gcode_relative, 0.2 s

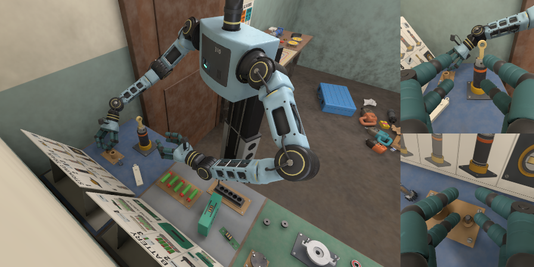R 609 -191 917, 55 56 -61, 71 -70 0, 18, tips 19 -18 131, 19 17 131, -19 17 131, -19 -17 131. L 378 67 1079, 42 -91 0, -91 -42 0, 36, tips 18 26 131, 19 -26 131, -19 -26 131, -19 26 131. Base. Camera 537 637 1675, -36 -63 -69, -88 48 2

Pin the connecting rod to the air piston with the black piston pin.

T1 G91 G1 X0.0 Y0.0 Z0.0 A0.0 B0.0 C0.0 S18.9
T2 G91 G1 X1.0 Y-0.3 Z-0.1 A0.0 B0.0 C0.0 S35.4
